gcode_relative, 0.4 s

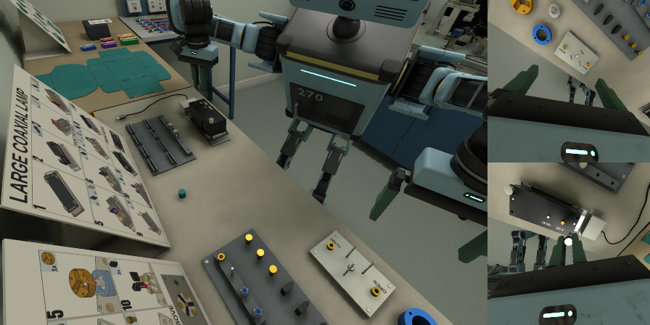R 364 -346 984, 1 0 -100, 21 -98 1, 13. L 617 273 1049, 0 0 -100, 0 -100 0, 110. Base. Camera 912 133 1349, -63 -34 -70, -52 85 6

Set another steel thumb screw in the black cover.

T1 G91 G1 X-8.7 Y-1.8 Z-15.3 A-0.5 B0.4 C8.6 S0.3
